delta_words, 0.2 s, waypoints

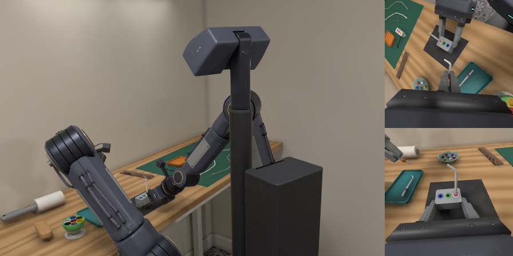R -190 568 1167, -67 57 46, 57 0 82, 59. L -318 481 1128, 38 86 35, -10 41 -91, 4. Base. Camera 593, -1 25 97, 100 4 0

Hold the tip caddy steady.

R right 0 tipaway 0 close 10 L right 40 away 10 tipnear 8 ccw 6 tipright 23 close 4 B500500500
